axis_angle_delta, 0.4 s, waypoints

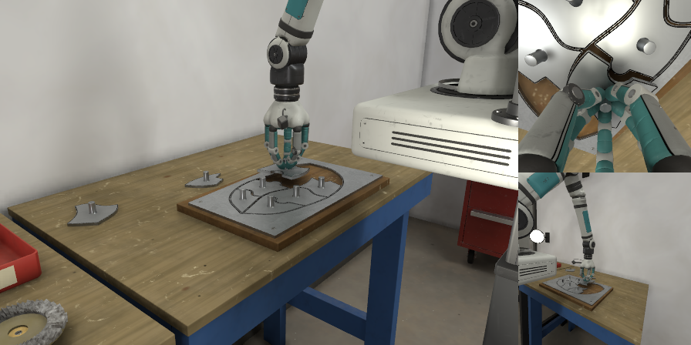R 469 -8 67, 0 0 -100, 95 -33 0, 9, tips 0 -12 146, 13 -4 147, 8 11 147, -7 10 147, -11 -3 147. Base. Camera -162 757 380, 65 -69 -32, -73 -68 -1

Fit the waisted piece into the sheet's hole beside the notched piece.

position: -0.1 0.1 -1.4; rotation: 0.37 0.28 -0.89 0.3; gripper: 0.0; thumb: 0.0 0.9 -0.5; index: -1.2 0.5 -0.7; middle: -0.8 -1.0 -0.7; ring: 0.9 -1.3 -0.9; little: 1.3 0.4 -0.8
base: 0.0 0.0 0.0
